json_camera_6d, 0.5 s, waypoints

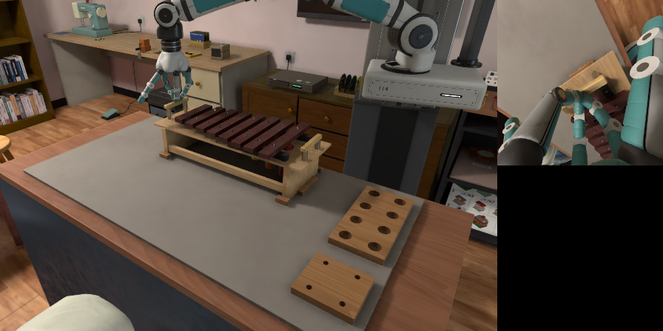R -235 -222 1164, -1 87 50, 82 29 -49, 0, tips 0 -7 145, 113 -37 129, 6 5 145, -6 6 145, -112 -37 130. Base. Camera 571, 0 -87 -50
{"arm": {"position": [-0.235, -0.222, 1.164], "rotation": [0.566, -0.405, 0.718, 0.825, 0.286, -0.488], "gripper": 0.000, "thumb": [0.000, -0.007, 0.145], "index": [0.113, -0.037, 0.129], "middle": [0.006, 0.005, 0.145], "ring": [-0.006, 0.006, 0.145], "little": [-0.112, -0.037, 0.130]}, "base": [0.000, 0.000, 0.000]}

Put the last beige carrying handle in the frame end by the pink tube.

{"arm": {"position": [-0.234, -0.209, 1.172], "rotation": [0.566, -0.412, 0.714, 0.825, 0.279, -0.492], "gripper": 0.010, "thumb": [0.000, -0.011, 0.147], "index": [0.114, -0.037, 0.128], "middle": [0.005, 0.013, 0.148], "ring": [-0.005, 0.012, 0.148], "little": [-0.112, -0.037, 0.129]}, "base": [0.000, 0.000, 0.000]}
